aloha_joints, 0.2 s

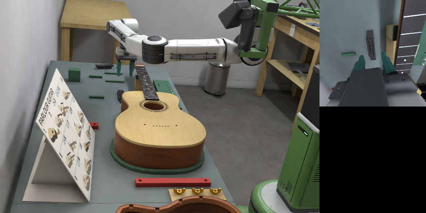R joints 0 83 86 74 -82 -91 12, 769 -358 981, 0 0 -100, -100 -8 0, 50. Torso joints 445. Base. Camera 969 1391 1624, -20 -89 -41, -98 16 12
[-0.006, 1.442, 1.504, 1.287, -1.427, -1.596, 0.216, 0.53, 0.445, 0.000, 0.000, 0.000]

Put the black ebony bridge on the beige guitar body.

[-0.023, 1.394, 1.553, 1.270, -1.397, -1.532, 0.317, 0.53, 0.446, 0.000, 0.000, 0.000]
